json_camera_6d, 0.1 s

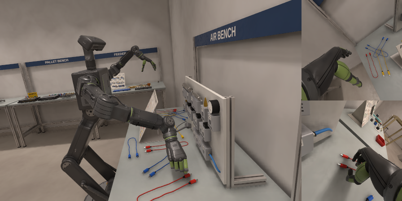R 142 315 797, 17 96 20, 18 17 -97, 16, tips 17 25 107, 17 69 107, 6 43 74, -10 41 66, -22 39 60. L -19 -283 1658, 10 96 25, -99 10 1, 96, tips 15 12 123, 21 -106 124, 4 -106 125, -13 -107 122, -28 -104 102. Base. Camera 554, -11 -96 -25
{"right": {"position": [0.142, 0.315, 0.797], "rotation": [0.969, -0.205, 0.142, 0.177, 0.166, -0.970], "gripper": 0.016, "thumb": [0.017, 0.025, 0.107], "index": [0.017, 0.069, 0.107], "middle": [0.006, 0.043, 0.074], "ring": [-0.010, 0.041, 0.066], "little": [-0.022, 0.039, 0.060]}, "left": {"position": [-0.019, -0.283, 1.658], "rotation": [0.018, 0.246, -0.969, -0.994, 0.105, 0.008], "gripper": 0.096, "thumb": [0.015, 0.012, 0.123], "index": [0.021, -0.106, 0.124], "middle": [0.004, -0.106, 0.125], "ring": [-0.013, -0.107, 0.122], "little": [-0.028, -0.104, 0.102]}, "base": [0.000, 0.000, 0.000]}

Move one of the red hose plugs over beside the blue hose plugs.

{"right": {"position": [0.144, 0.325, 0.797], "rotation": [0.969, -0.214, 0.125, 0.163, 0.173, -0.971], "gripper": 0.016, "thumb": [0.017, 0.025, 0.107], "index": [0.017, 0.069, 0.107], "middle": [0.006, 0.043, 0.075], "ring": [-0.010, 0.041, 0.066], "little": [-0.021, 0.039, 0.060]}, "left": {"position": [-0.019, -0.283, 1.658], "rotation": [0.018, 0.245, -0.969, -0.995, 0.104, 0.008], "gripper": 0.096, "thumb": [0.015, 0.012, 0.123], "index": [0.021, -0.106, 0.124], "middle": [0.004, -0.106, 0.125], "ring": [-0.013, -0.107, 0.122], "little": [-0.028, -0.104, 0.102]}, "base": [0.000, 0.000, 0.000]}
